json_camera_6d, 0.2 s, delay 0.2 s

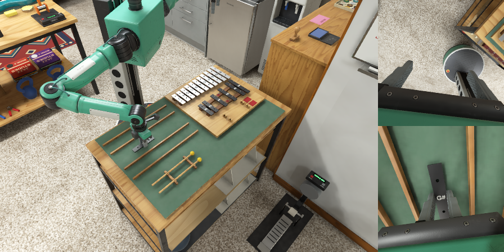R -231 86 1290, 0 65 76, 69 55 -47, 23. L 171 -767 1643, 0 65 76, -33 71 -62, 110. Base. Camera 1054, 0 -65 -76
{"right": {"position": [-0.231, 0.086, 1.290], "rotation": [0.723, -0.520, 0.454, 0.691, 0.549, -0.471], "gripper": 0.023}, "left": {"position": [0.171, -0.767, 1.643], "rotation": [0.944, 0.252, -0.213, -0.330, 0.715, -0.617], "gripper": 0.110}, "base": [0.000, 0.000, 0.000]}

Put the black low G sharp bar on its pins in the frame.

{"right": {"position": [-0.220, 0.048, 1.258], "rotation": [0.751, -0.498, 0.433, 0.660, 0.573, -0.486], "gripper": 0.015}, "left": {"position": [0.171, -0.767, 1.642], "rotation": [0.944, 0.251, -0.214, -0.330, 0.714, -0.617], "gripper": 0.110}, "base": [0.000, 0.000, 0.000]}
